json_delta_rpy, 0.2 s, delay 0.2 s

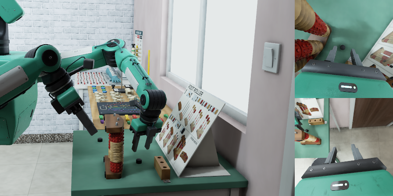R 412 -398 252, 54 13 -83, 25 -97 0, 49. L 566 -25 66, -17 30 -94, 87 50 0, 46. Camera 499 -1319 523, 6 98 -20, 100 -6 3

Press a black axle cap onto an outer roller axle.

{"left": {"position": {"x": 0.5, "y": 0.0, "z": 0.0}}}
